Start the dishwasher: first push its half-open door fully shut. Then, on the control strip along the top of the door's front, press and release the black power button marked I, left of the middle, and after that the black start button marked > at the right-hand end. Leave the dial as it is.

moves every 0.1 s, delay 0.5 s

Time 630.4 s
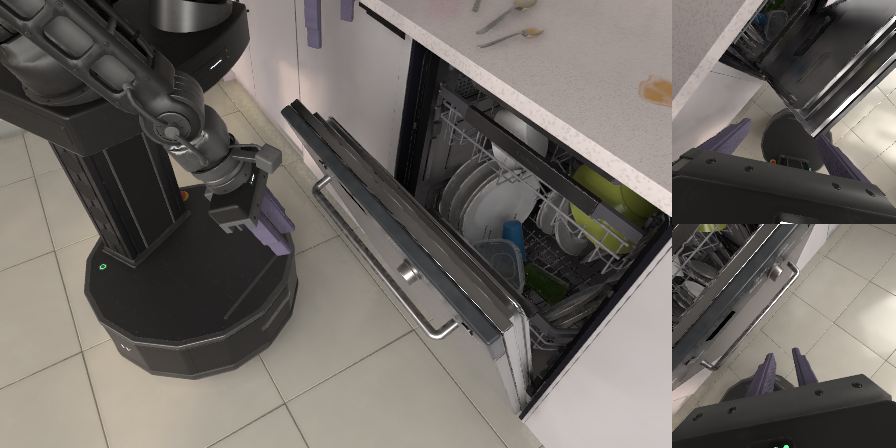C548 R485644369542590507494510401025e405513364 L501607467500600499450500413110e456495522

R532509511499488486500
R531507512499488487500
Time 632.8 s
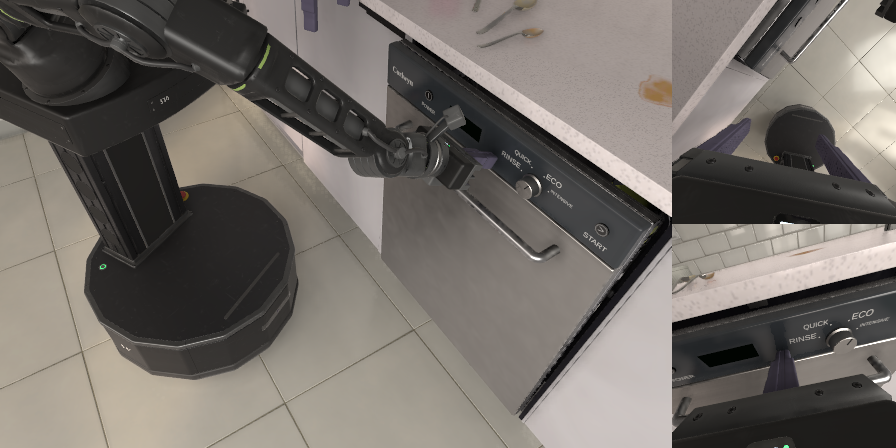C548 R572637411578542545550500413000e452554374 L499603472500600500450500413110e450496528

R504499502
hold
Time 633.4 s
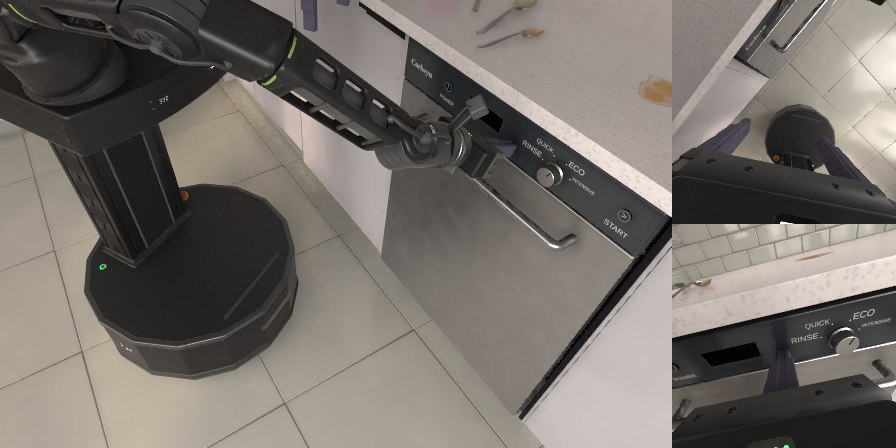C548 R580637416579541546551500414000e458559382 L499603472500600500450500413110e450496528

hold
L499499501
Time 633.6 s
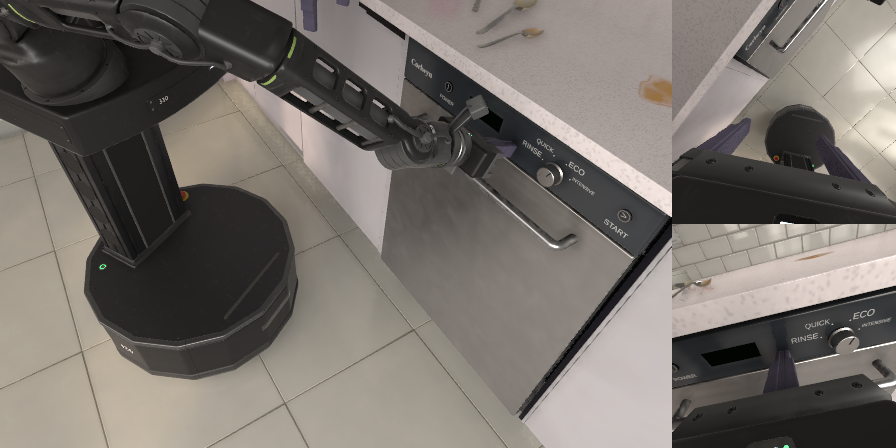C548 R580637416579541546551500414000e458559382 L499603472500600500450500413110e450496528

hold
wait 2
L500501501
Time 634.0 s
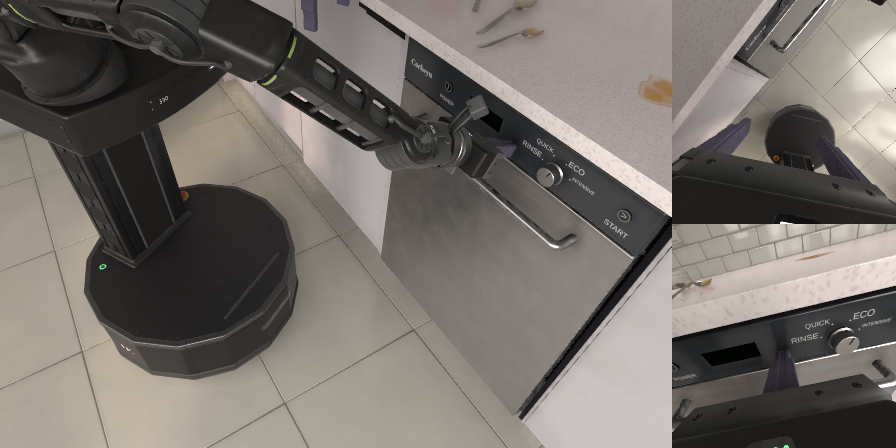C548 R580637416579541546551500414000e458559382 L499603472500600500450500413110e450496528

R504498501e501503502 L500504501e500505500
Re500504501 L500508500e500509501
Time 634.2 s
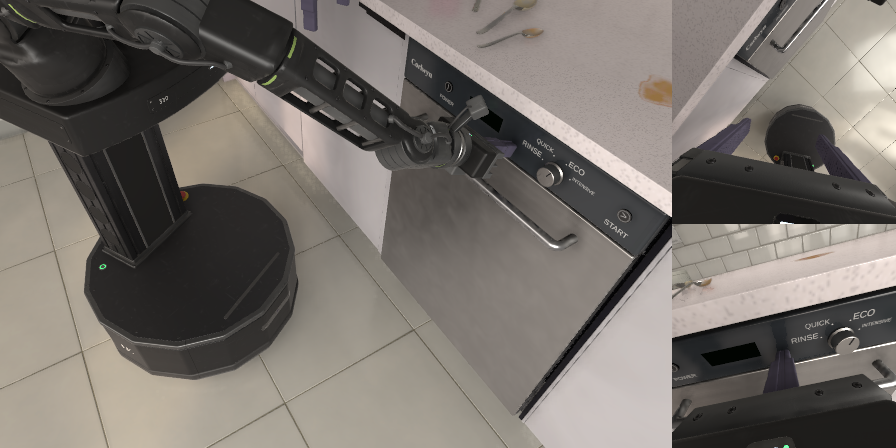C548 R580637416579541547551500414000e458559382 L499603472500600500450500413110e450496528

Re500505502 L500511500e499513501
Re500505503 L500513500e499515500
Re499506503 L499516501e499517500
R504498501500501500500e499506503 L499518501e500519501
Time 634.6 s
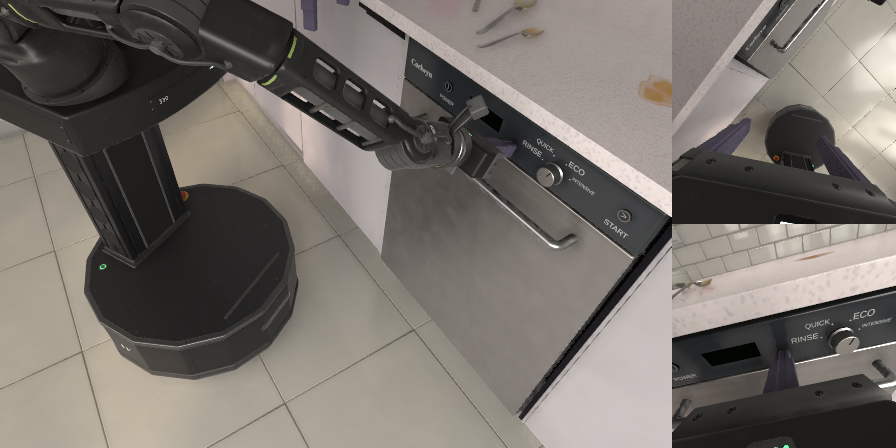C548 R580637416579541546551500414000e458559382 L499603472500600500450500413110e450496528

Re499507504 L499519500e500520501
Re499507504 L500518500e500519500
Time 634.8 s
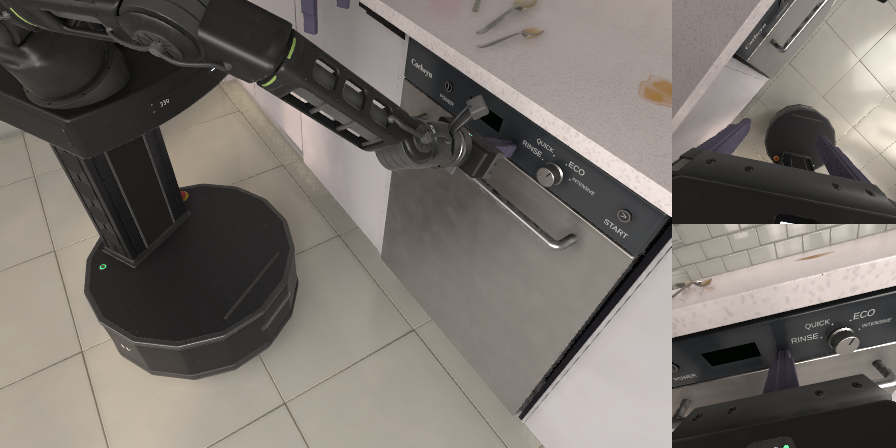C548 R580637416579541547551500414000e458560382 L499605472500600500450500413110e450498528

Re499507504 L500517500e499518500
Re499507504 L499515501e499516500
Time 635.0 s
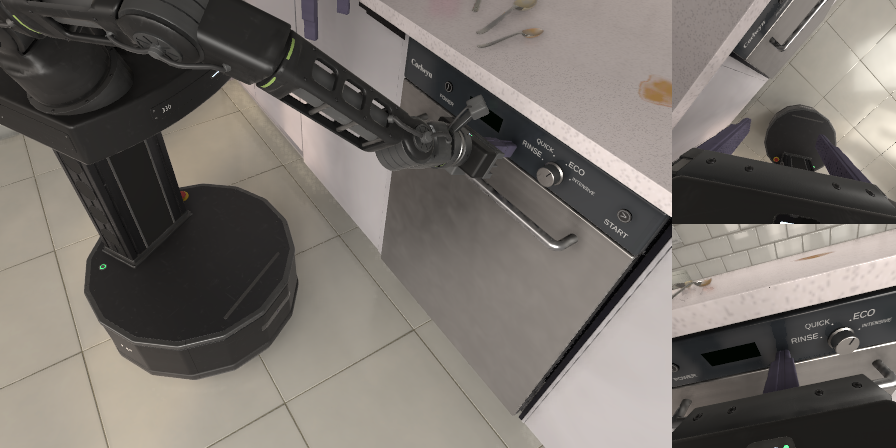C548 R580637416579541547551500414000e457560382 L500608472500600500450500413110e450501528

R504499501e500506504 L499513501e500513501
Re501505504 L499509500e500509500
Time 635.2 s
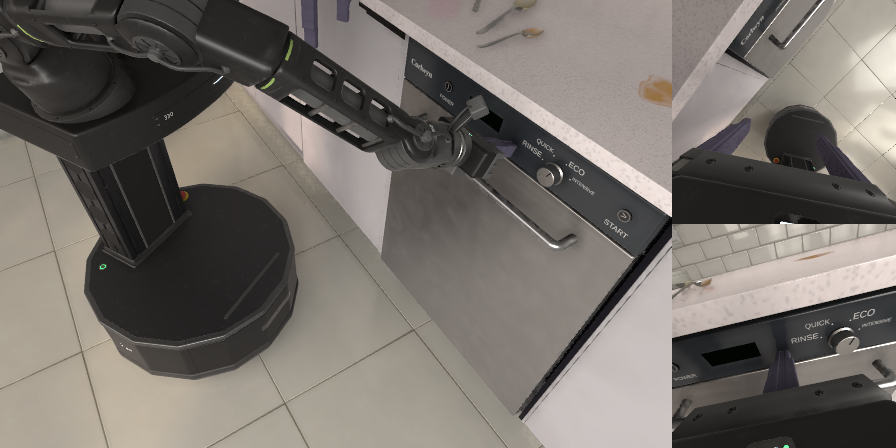C548 R580637416579541546551500414000e457561382 L499613472500600500450500413110e450505528

L500506500e500506500
hold
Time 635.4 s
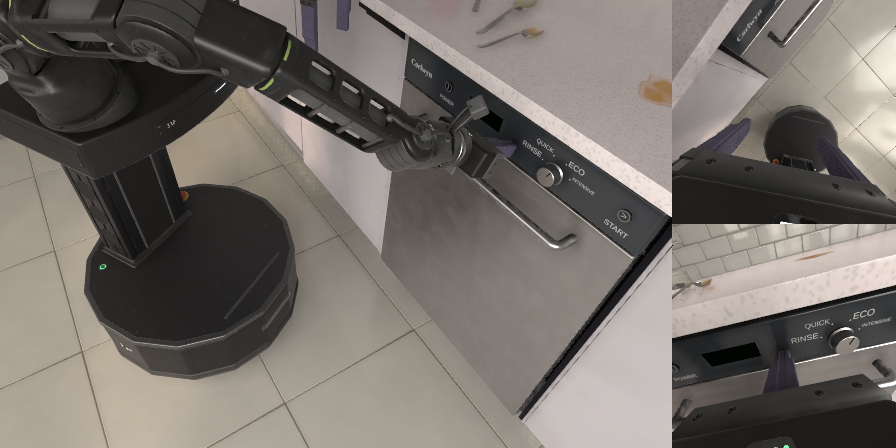C548 R580637416579541547551500414000e456562382 L499617472500600500450500413110e450510528

hold
R493499498
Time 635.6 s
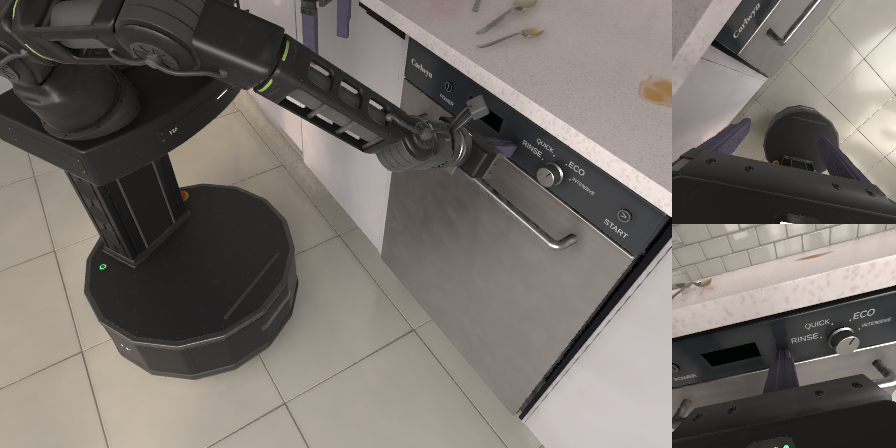C548 R580637416578541547551500414000e455564382 L499620472500600500450500413110e450513528

R481498499
R468497511501501499500
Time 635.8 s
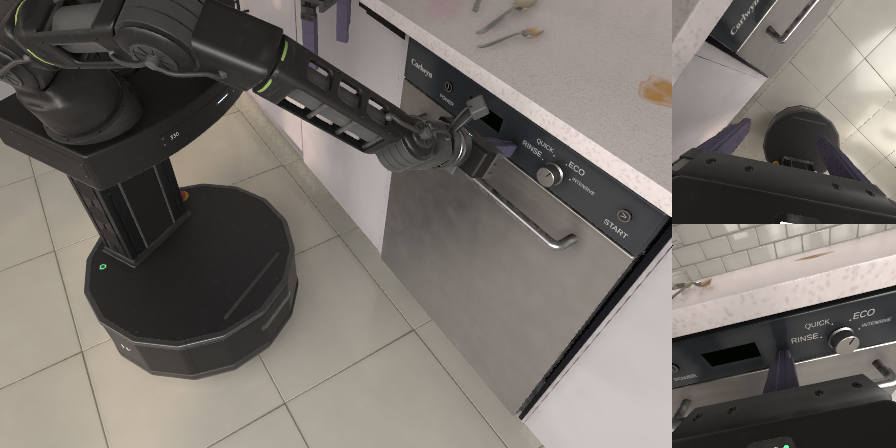C548 R580637416579541546551500414000e455564383 L499623472500600500450500413110e450515528

R462494527501500498500
R462494539502499497500e487484493 L498499500
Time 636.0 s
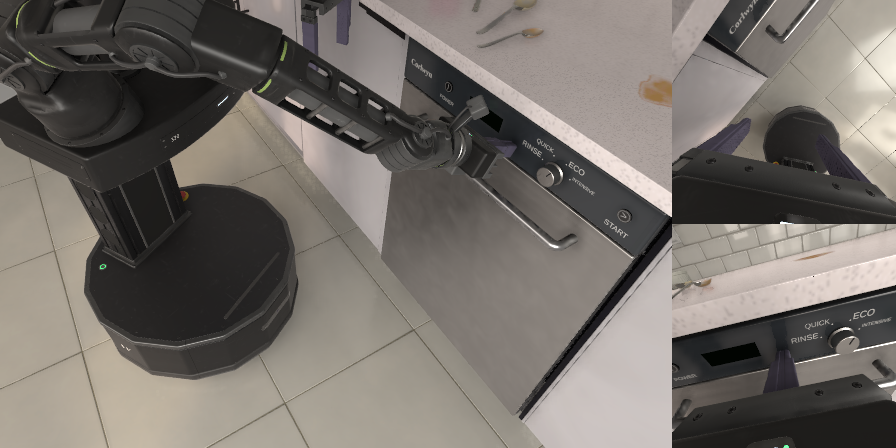C548 R580637416579541546551500414000e455564383 L499623472500600500450500413110e450516529

R465494545502499497500
R470494548501500497500
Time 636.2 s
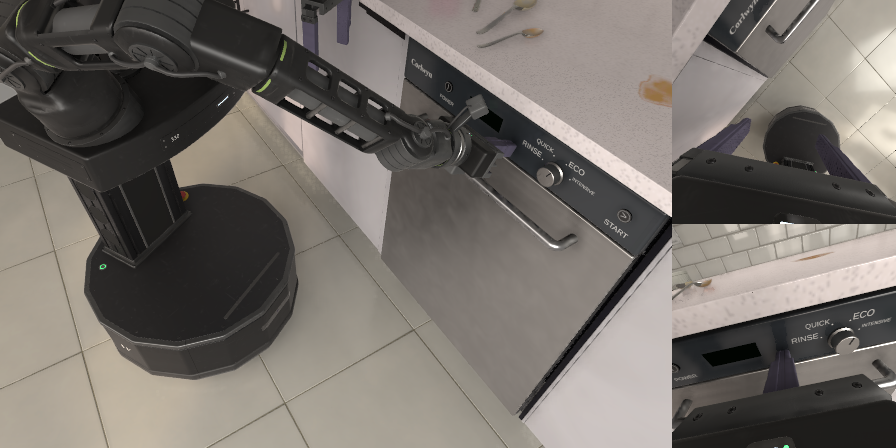C548 R579636416579541546551500414000e454564382 L500623472500600500450500413110e450516529

R474494547501500498500
R483496542501500499500
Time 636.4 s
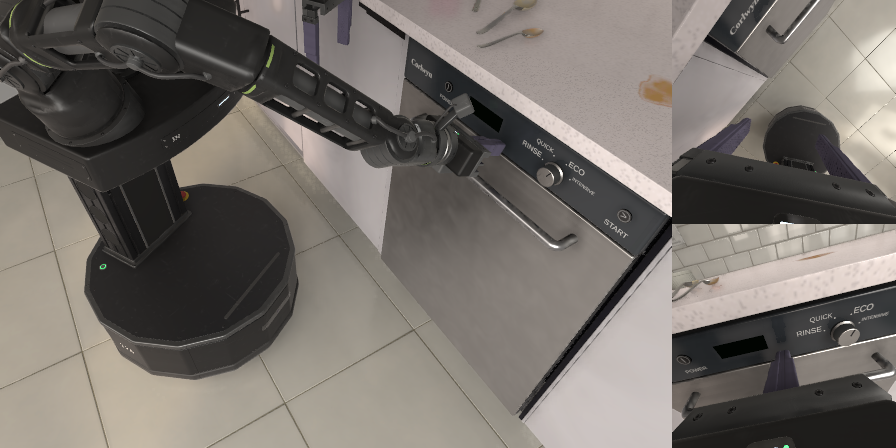C548 R573636418579540546550500413000e450561377 L500623472500600500450500413110e450516529

R493496536
R502498525
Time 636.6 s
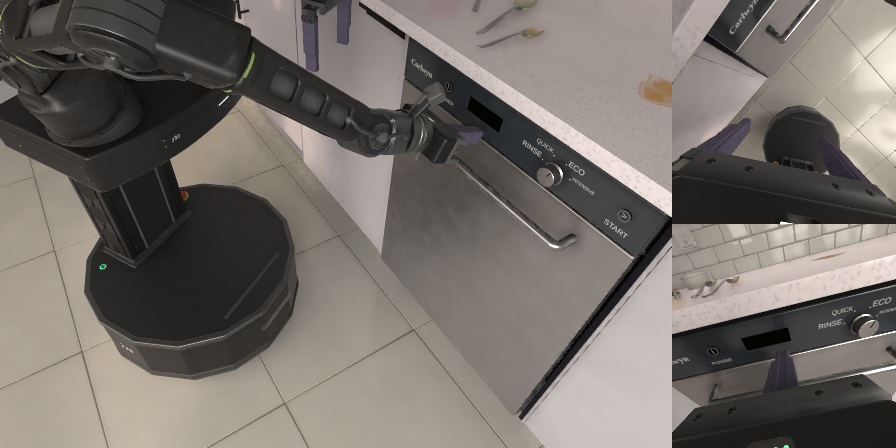C548 R565635426580538547550500414000e447557375 L499623472500600500450500413110e450516529

R508498513
R508498506
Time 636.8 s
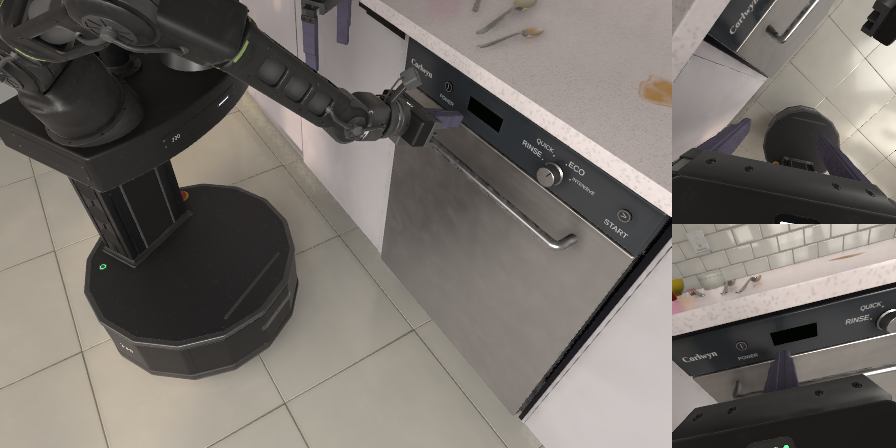C548 R558633437581535547550500414000e447552380 L499623472500600500450500413110e450516529

R505499504
R504499503
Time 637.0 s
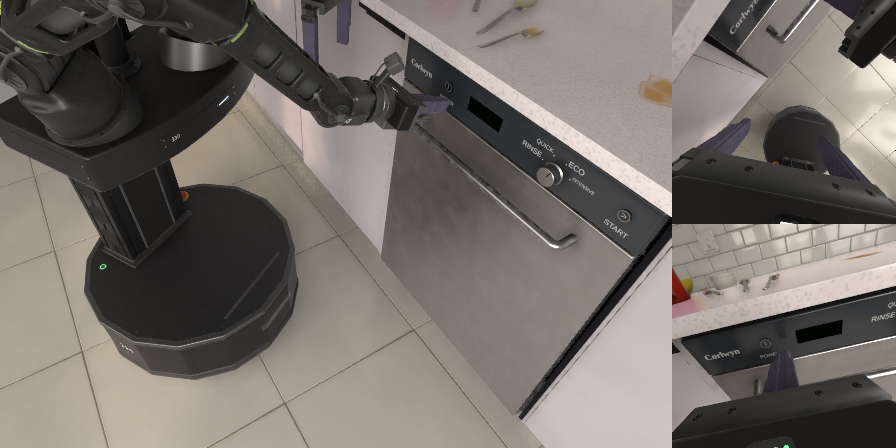C548 R554633447581534547550500414000e448548385 L500623472500600500450500413110e450516529

R505499503
R505499503
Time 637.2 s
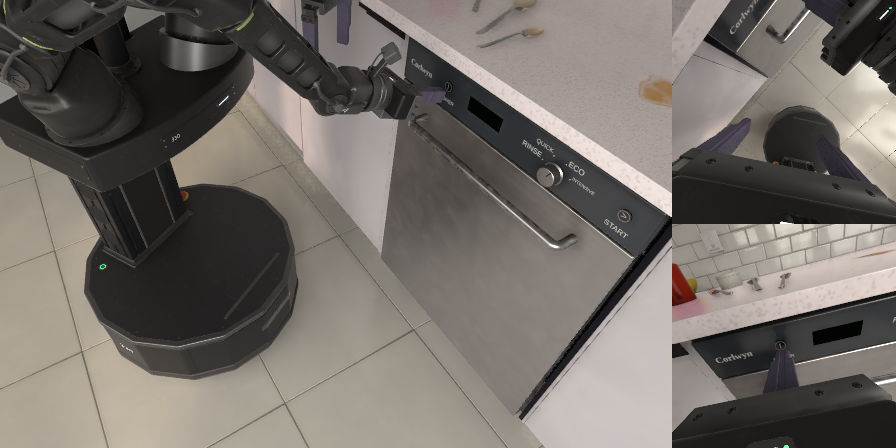C548 R555632453581534547550500414000e450548389 L500623472500600500450500413110e450516529

hold
hold
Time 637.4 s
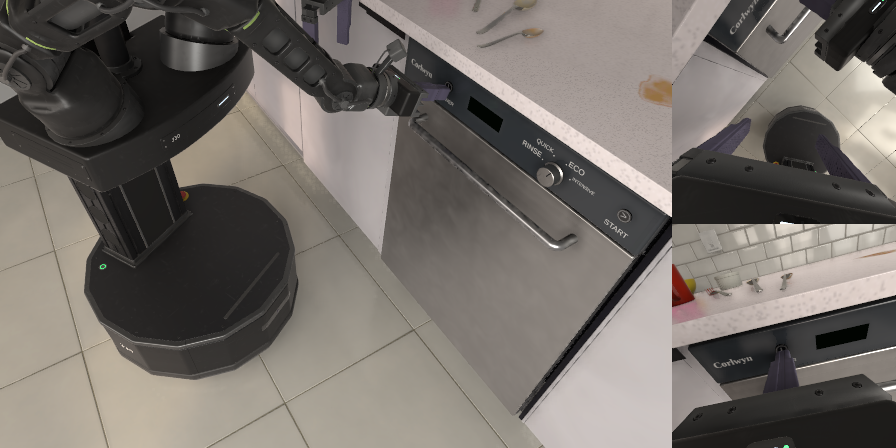C548 R557632454581535547550500414000e451549391 L500623472500600500450500413110e450516529

R496499495500500499540 L499500500
R488499486500500499540
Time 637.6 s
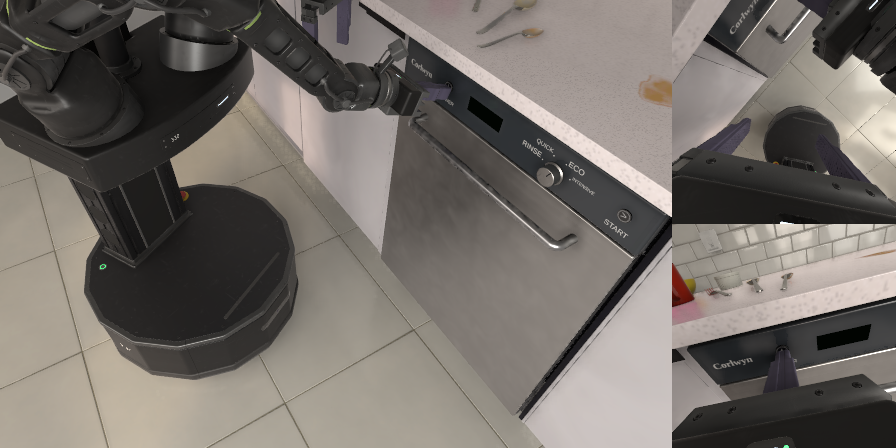C548 R557632454581534547550500414000e451549391 L499623472500600500450500413110e450516529

R487500471500501500540 L499499500
R491499457500503500540
R498498449500506499540
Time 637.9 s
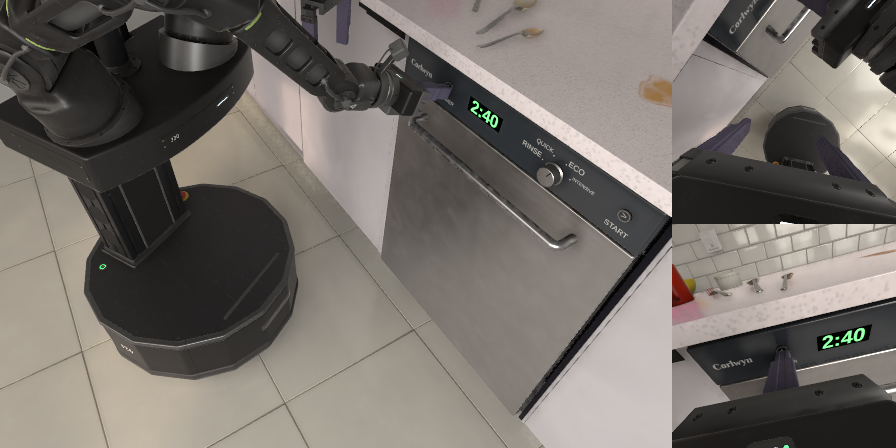C548 R557632454581534548551500414000e451549391 L499623472500600500450500413110e450516529

R504499447500509499540
R509499447500513499540
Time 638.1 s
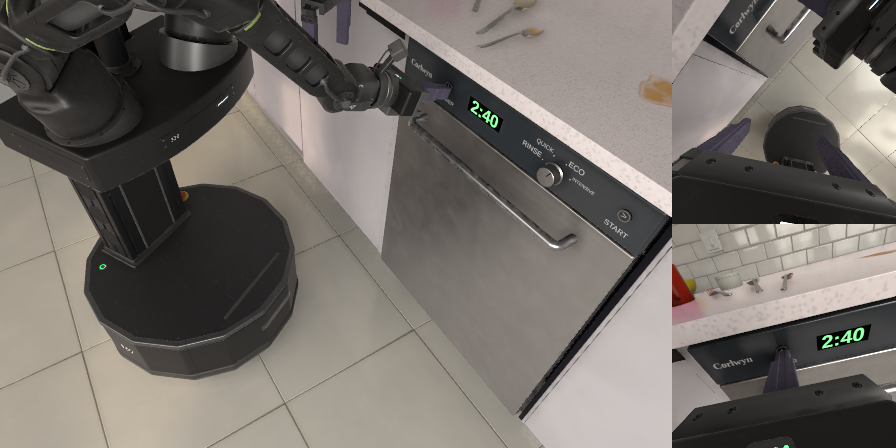C548 R557632454581534548551500414000e450549390 L499623472500600500450500413110e450516529

R512499449500516498540
R513499453500517498540
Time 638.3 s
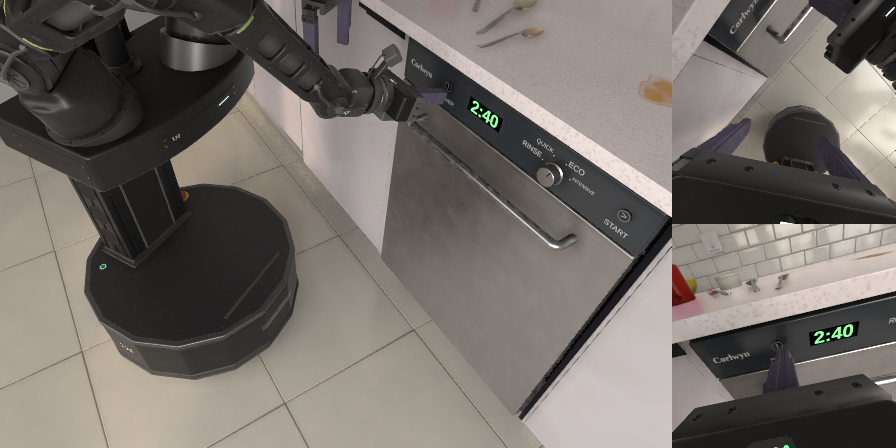C548 R554632448581534547550500413000e448548386 L500623472500600500450500413110e450516529

R514499456500518498540
R514499459500518497540
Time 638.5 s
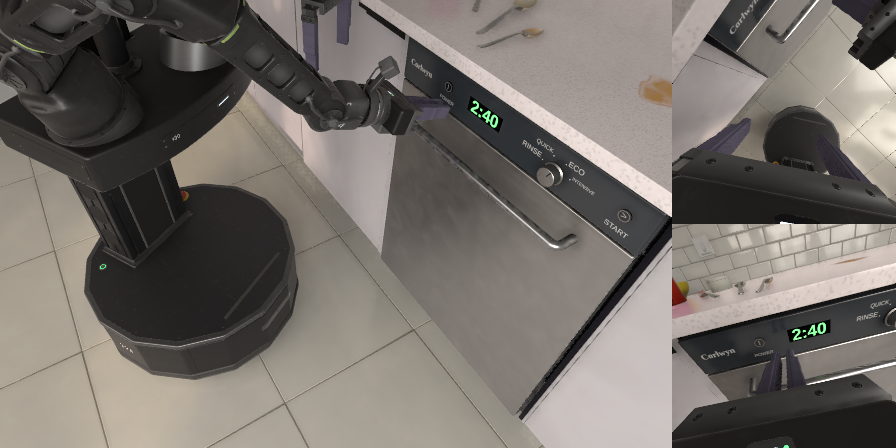C548 R554632437584533543546500411015e445547382 L499623472500600500450500413110e450516529

R514499461500518497540
R515499461500518498540
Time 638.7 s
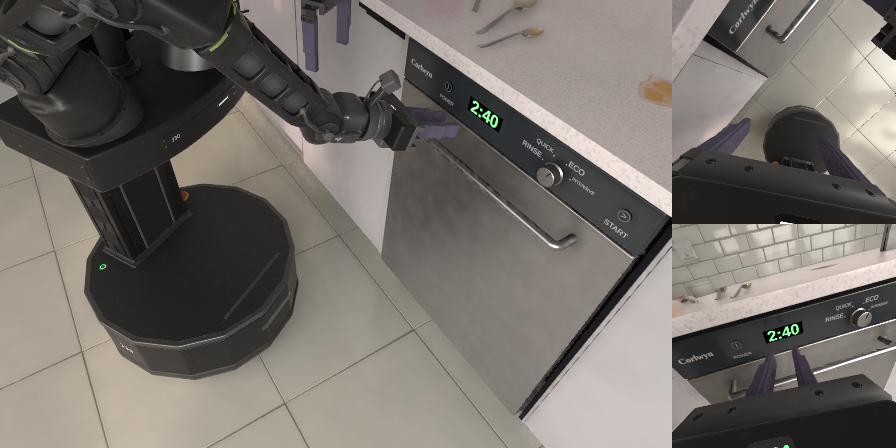C548 R555632425587533536538500407033e443547379 L499623472500600500450500413110e450516529

R517499460500518498532
R519498459500518498500
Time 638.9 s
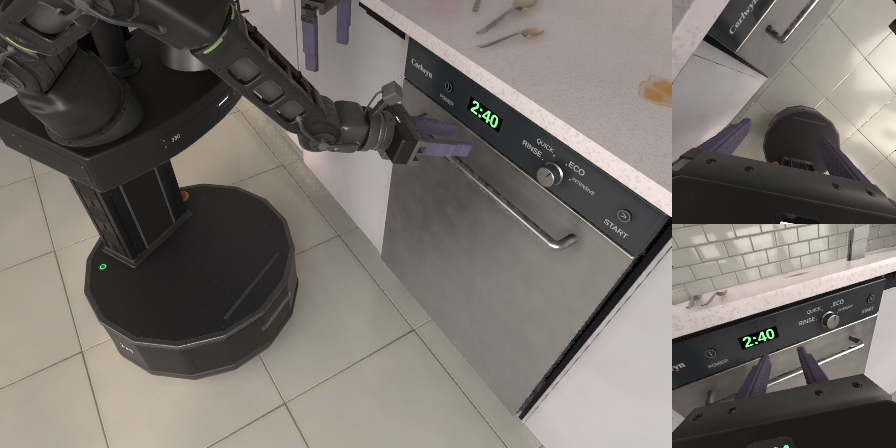C548 R558632415592532524526499403051e443547380 L499623472500600500450500413110e450516529

R520498457500518498500
R523499455500516498500
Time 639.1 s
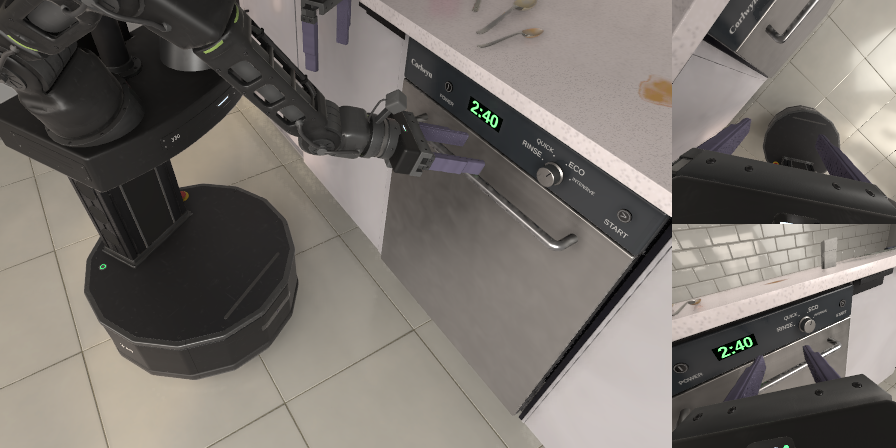C548 R561632405595530512513499401069e445547382 L499623472500600500450500413110e450516529

R526499455500514498500
R527499455500511499500
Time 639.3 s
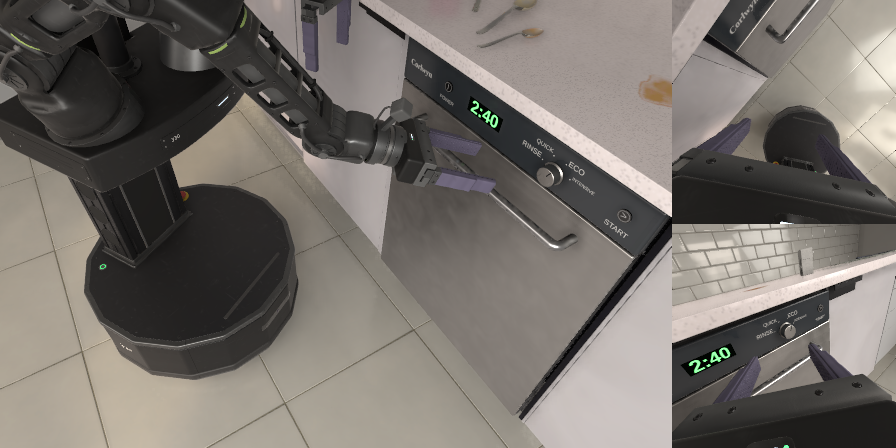C548 R565632397596528499499499400087e447548384 L499623472500600500450500413110e450516529

R529499458500507499500
R532499461
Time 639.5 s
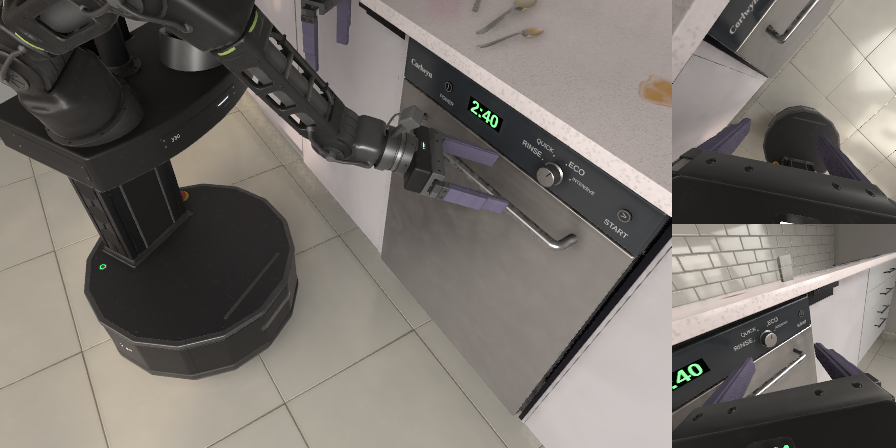C548 R569632388595527486486499401105e449550386 L499623472500600500450500413110e450516529

R534499467
R533498479
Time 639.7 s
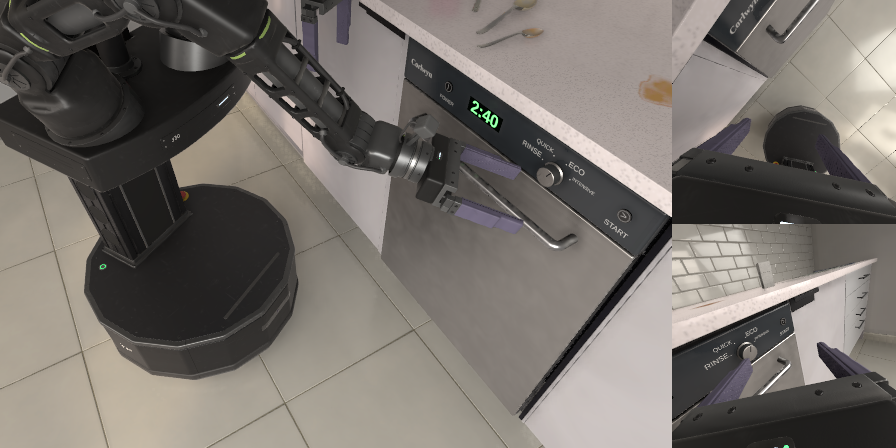C548 R574632378593525475474500403110e452553388 L499623472500600500450500413110e450516529

R528499491
R520499501500500500500
